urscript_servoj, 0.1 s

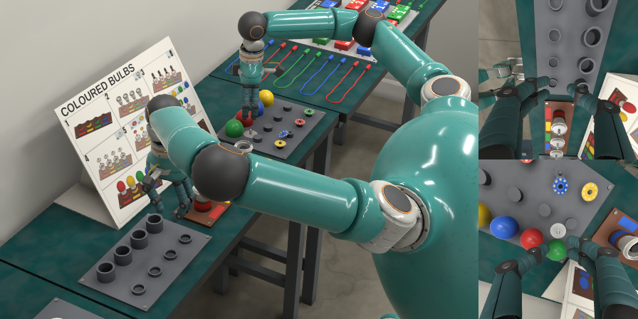R joints 113 69 -71 86 97 -94 -75, 584 -250 76, 1 1 -100, -48 88 1, 25, tips 0 -22 145, 12 21 147, -12 20 147. L joints 148 73 -115 99 -64 77 45, 531 233 107, -1 0 -100, 100 -2 -1, 26, tips 0 22 146, 12 -21 147, -12 -21 146. Torso joints 350. Base. Camera -172 1337 1143, 36 -74 -57, -89 -45 2
servoj([1.9692, 1.2119, -1.2373, 1.5074, 1.6935, -1.6337, -1.3148]) # right
rq_move(204) # right
set_thumb([0.000, -0.022, 0.145]) # right
set_index([0.012, 0.021, 0.147]) # right
set_middle([-0.012, 0.020, 0.147]) # right
servoj([2.5776, 1.2755, -2.0074, 1.7202, -1.1091, 1.3452, 0.7780]) # left
rq_move(203) # left
set_thumb([0.000, 0.022, 0.146]) # left
set_index([0.012, -0.021, 0.147]) # left
set_middle([-0.012, -0.021, 0.146]) # left
set_torso([0.350])
set_base([0.000, 0.000, 0.0000])

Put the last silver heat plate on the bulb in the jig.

servoj([1.9234, 1.2104, -1.2446, 1.5281, 1.6591, -1.5875, -1.3189]) # right
rq_move(203) # right
rq_move(202) # left
set_index([0.012, -0.022, 0.147]) # left
